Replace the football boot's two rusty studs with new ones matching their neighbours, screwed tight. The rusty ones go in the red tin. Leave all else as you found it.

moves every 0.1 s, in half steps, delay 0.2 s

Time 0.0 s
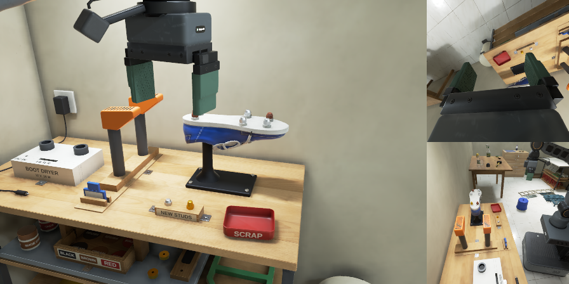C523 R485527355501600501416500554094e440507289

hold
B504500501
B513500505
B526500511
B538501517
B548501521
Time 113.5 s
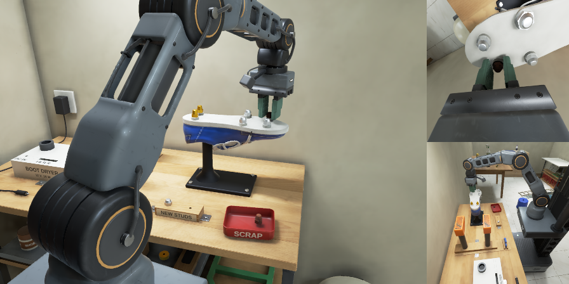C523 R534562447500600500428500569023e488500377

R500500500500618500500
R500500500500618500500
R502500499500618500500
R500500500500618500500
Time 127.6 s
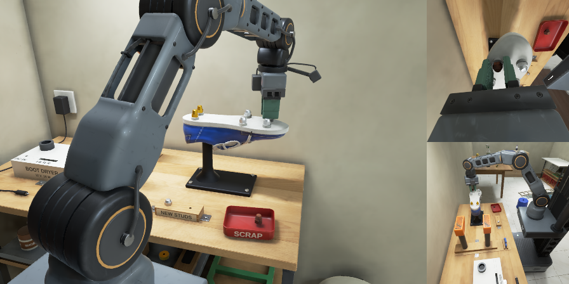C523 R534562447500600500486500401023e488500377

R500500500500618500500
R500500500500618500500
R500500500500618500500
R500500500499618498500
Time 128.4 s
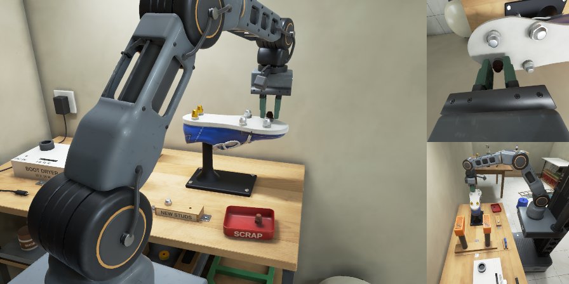C523 R534562447500600500405500532023e488500377

R500500500499618498500
R500500500500616500500
R500500500502618499500
R500500500499616498500
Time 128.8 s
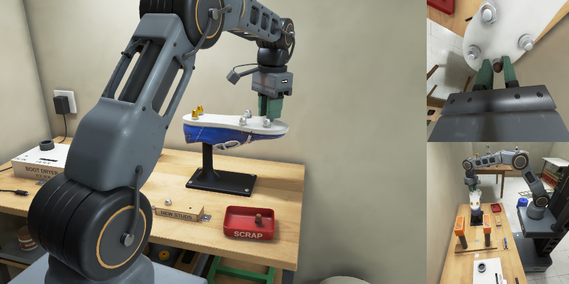C523 R534562447500600500464501593023e488500377

R500498500499618498500
R500500500500618500500
R500500500502616499500
R500500500499618498500
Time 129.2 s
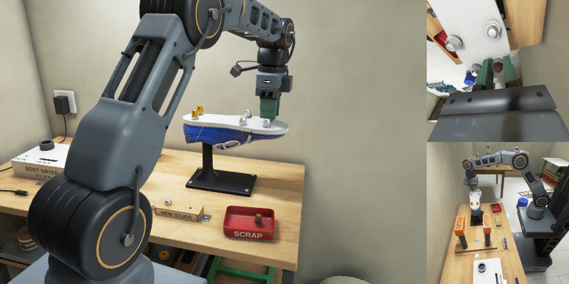C523 R534562447500600500558500582023e488500377

R500500500499612498500
R500500500500586500500
R500500500500554500500
R500500500500528500500
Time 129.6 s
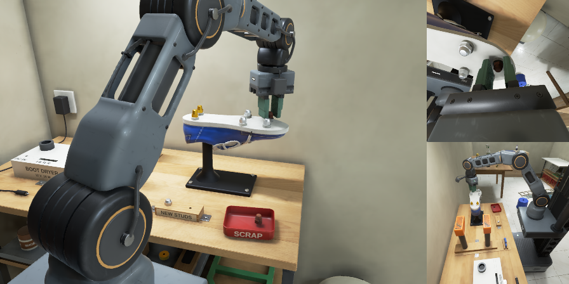C523 R534562447500600500599500512023e488500377

hold
hold
R500500500500500500477
hold
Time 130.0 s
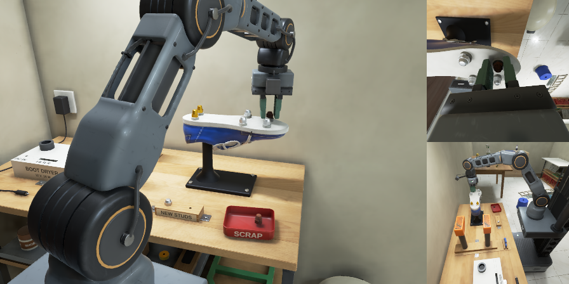C523 R534562447500600500600500494023e488500377

hold
hold
R500500500
hold
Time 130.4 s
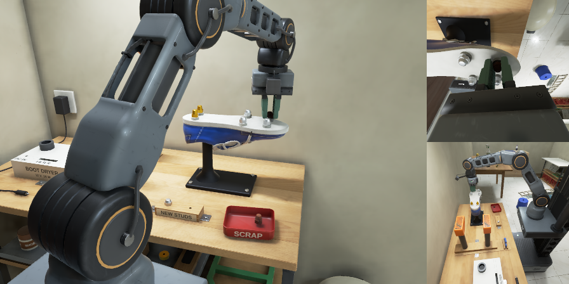C523 R534562447500600500600500494015e488500377

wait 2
R500500500500472500500
R500500500500442500500
R500500500500418500500
R500500500500402500500
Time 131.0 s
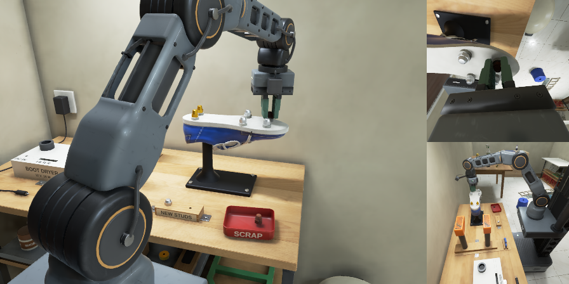C523 R534562447500600500600500508015e488500377

R500500500501394502500
R500500500501394502500
R500498500500394500500
R500498500500394500500
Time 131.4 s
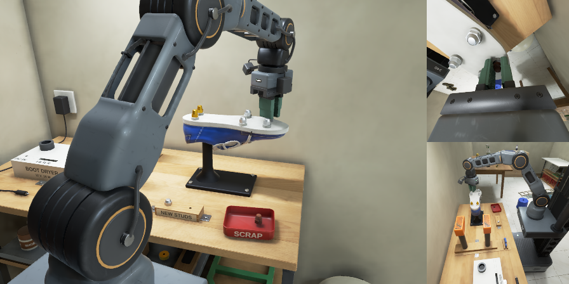C523 R534562447500600500569500572015e488500377

R500498500500394503500
R500498500500394503500
R500498500500394500500
R500498500500392500500
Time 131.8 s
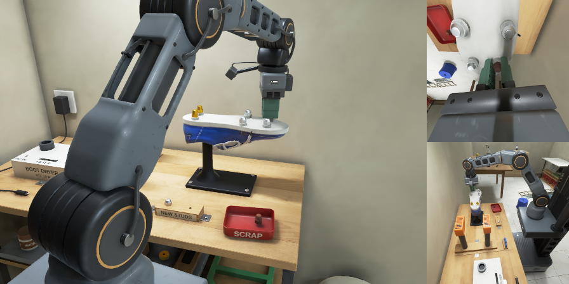C523 R534562447500600500487500599015e488500377

R500498500500392503500
R500498500500392503500
R500498500500394500500
R500498500500394500500
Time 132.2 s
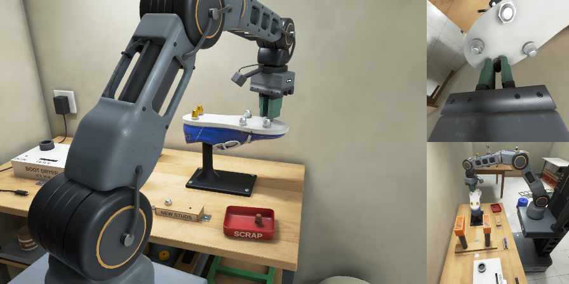C523 R534562447500600500419500559015e488500377

R500498500500394500500
R500498500498394501500
R500498500498394501500
R500498500501392502500
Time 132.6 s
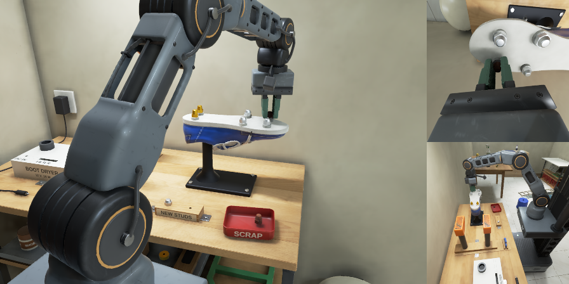C523 R534562447501600500400501494015e488500377

R500498500501394502500
R500498500500396500500
R500498500500420500500
R500500500500446500500
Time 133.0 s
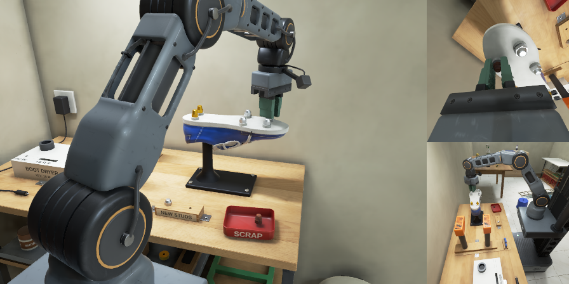C523 R534562447500600500435500424015e488500377

R500498500500474500500
R500496500500492500500
hold
R500498500
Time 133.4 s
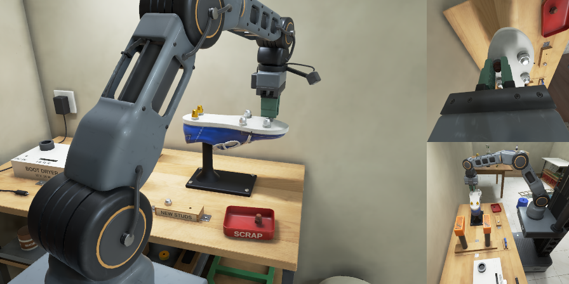C523 R534561447500600500464500407015e488500377

hold
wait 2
R500480500500502500500
R498460494500508500500
R487446469500528500500
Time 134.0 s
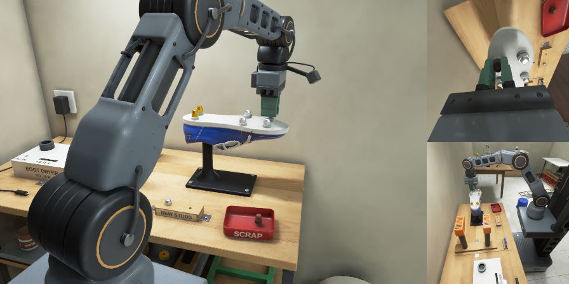C523 R534559447500600500464500407015e487500377

R474446440500552500500
R462464411500572500500
R454488395498582501500
R451504389498584501500
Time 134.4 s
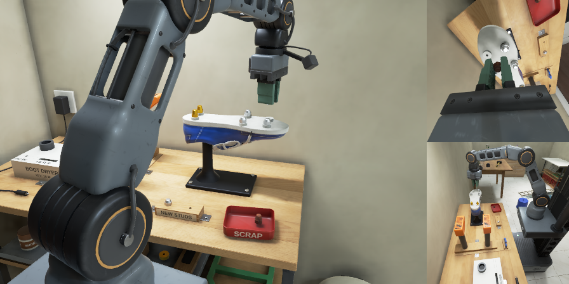C523 R530550438501600501440501420015e484494371

R453516387497586500500
R459546401497586500500
R465576417498582501500
R473600439498564501500
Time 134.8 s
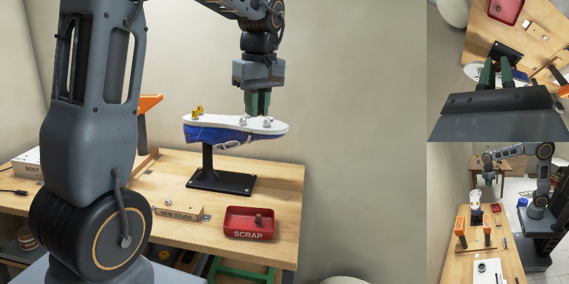C523 R521552415501600500404501471015e472484351

R480610456500544500500
R488616474499522498500
R491616481
R494608487500500500500
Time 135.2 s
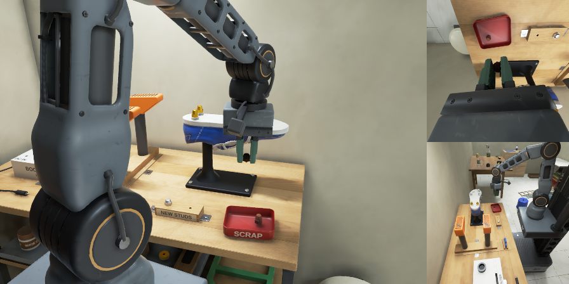C523 R516574403500600500401500513015e468483345

R495592488
R496568493
R498546494
R499528496
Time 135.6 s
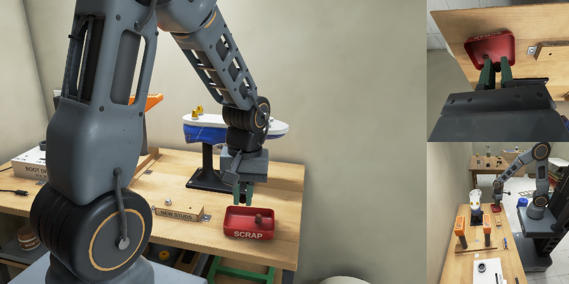C523 R514596400500600500401500514015e475486354

R499516498
R500508500
R500506500
hold
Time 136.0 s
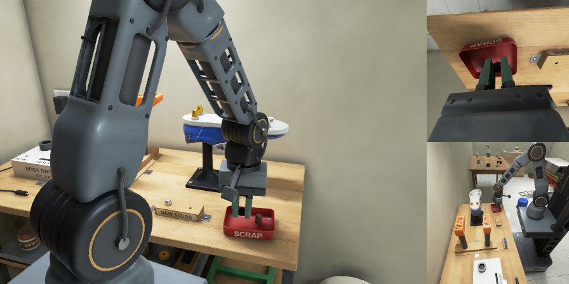C523 R514602400500600500401500514015e479487357

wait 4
R500502500
R500506500
R498508501
R498510501
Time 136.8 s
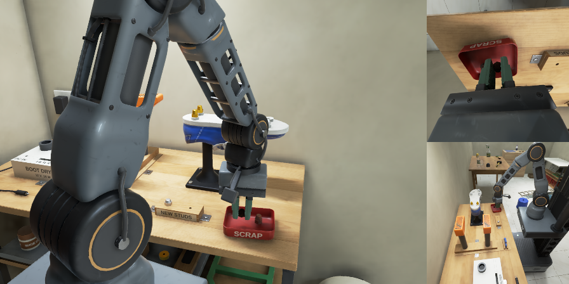C523 R514603400500600500401500514015e479488358

R498510501
R500510500
R500508500
R498510501
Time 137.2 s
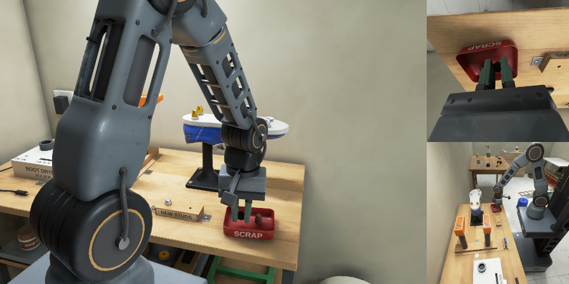C523 R514605400500600500401500514015e480488359

R498510501
R500510500
R500508500
R500510500
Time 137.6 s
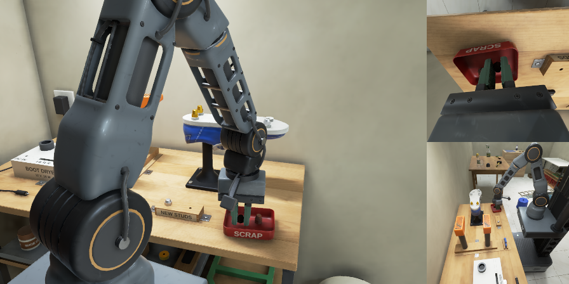C523 R514607400500600500401500514015e481489361

R500510500
R500508500
R500506500
R500506500
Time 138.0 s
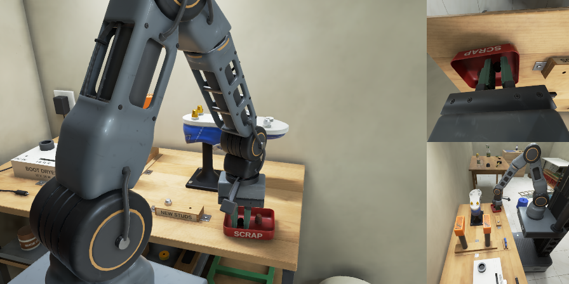C523 R514609400500600500401500514015e482490363

R500506500
R500508500
R500500500
hold
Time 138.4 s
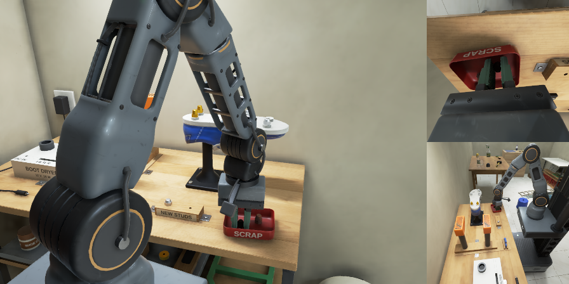C523 R514610400500600500401500514015e483490363

hold
hold
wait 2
R500500500500502500510
R500500500500502500508
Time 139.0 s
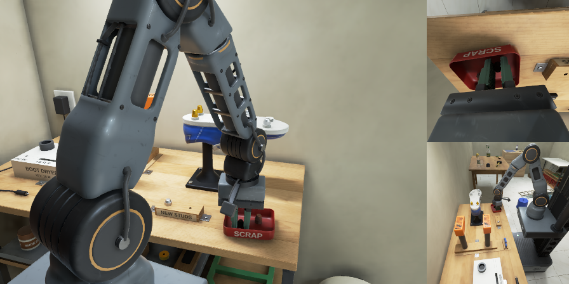C523 R514610400500600500401500514015e483490363

R500500500500500500500
hold
R500488500
R500468500
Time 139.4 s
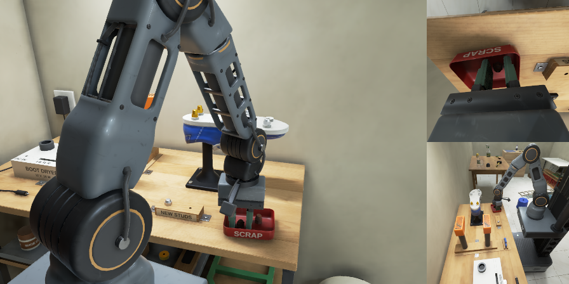C523 R514610400500600500401500515023e483490363

R493444504
R477422510500502500500
R447428522500504500500
R414458535500508500500
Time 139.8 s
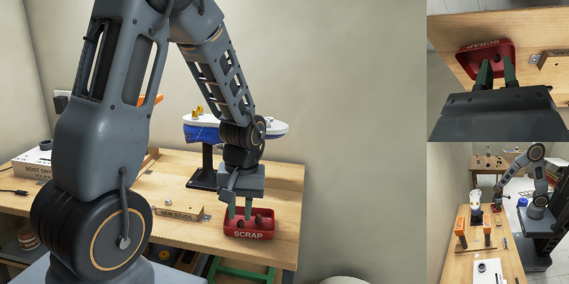C523 R513601401500600500401500515023e479488359

R390484545500510500500
R382494547500510500500
R388502544498510501500
R399512540498510501500
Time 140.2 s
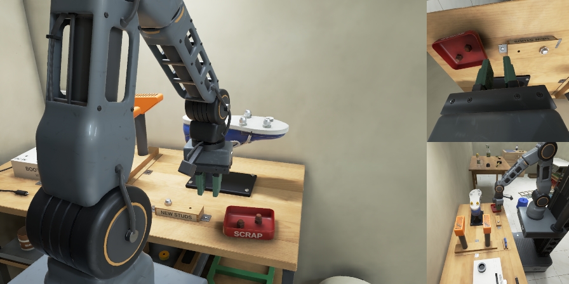C523 R493592408501600500402501521023e468484352

R420522533501508502500
R450530519501506502500
R477530510
R491522505
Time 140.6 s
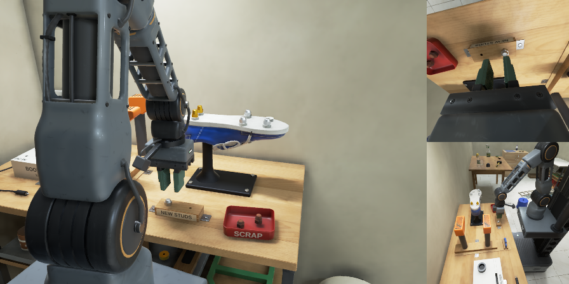C523 R473595416501600500404501527023e464485356

R498514501
R500508500
R500504500
R500502500
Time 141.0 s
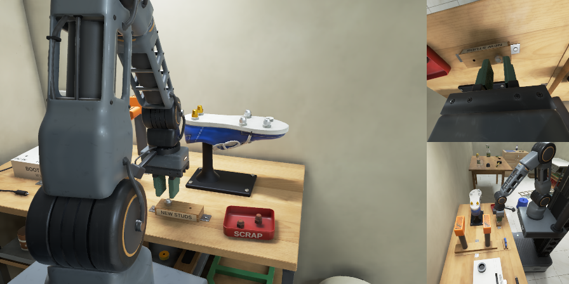C523 R471599417500600500404500528023e463486361

hold
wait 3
R500502500500500500504
R500506500
R500510500
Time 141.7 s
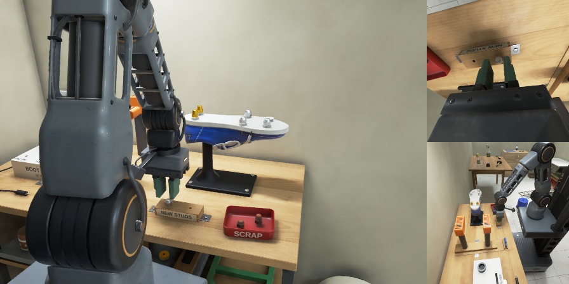C523 R471600417500600500404500528023e464486361

R498512501
R498512501
R500512500
R501510502
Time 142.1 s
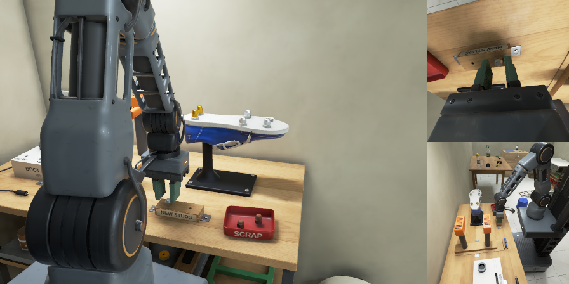C523 R471602417500600500404500528027e464487363

R500510500
R500512500
R500512500
R500510500
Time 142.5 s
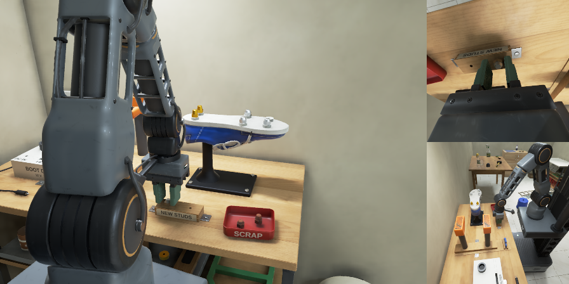C523 R471605417500600500404500528027e464488365

R500506500
R502506499
R500506500
R500506500
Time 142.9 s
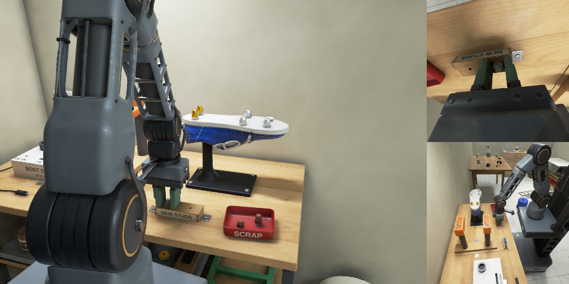C523 R471607417500600500404500528027e464489367

R500500500
hold
hold
hold
hold
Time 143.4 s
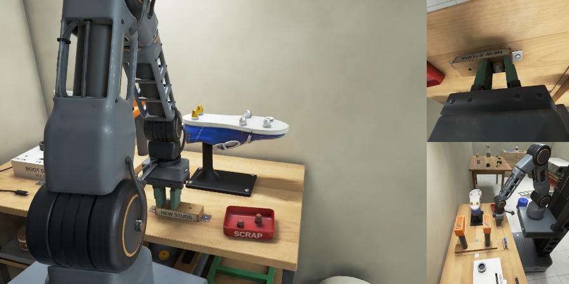C523 R471607417500600500404500528027e464489367

hold
R500500500500500500473
hold
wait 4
R500492500
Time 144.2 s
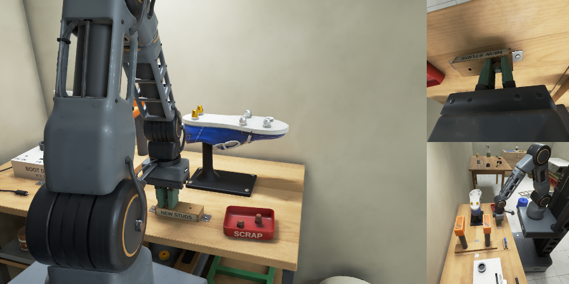C523 R471607417500600500404500528015e464489367

R500474500
R500450500
R500422500
R500400500
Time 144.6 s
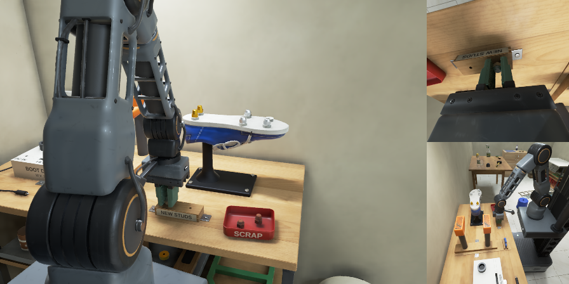C523 R471603417500600500404500528015e464487362

R501386502500498500500
R503384503500490500500
R505380506498474501500
R515382508498458501500
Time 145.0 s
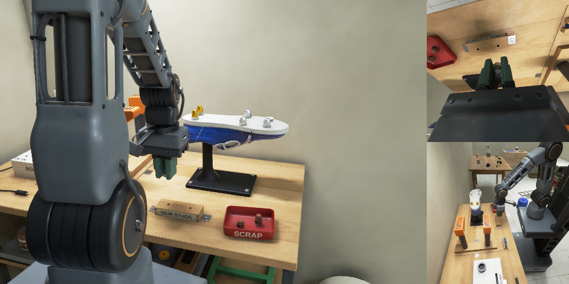C523 R471580417500600501404500526015e461483345

R533388517500440500500
R556406528500428500500
R581432541500424500500
R599462550500424500500
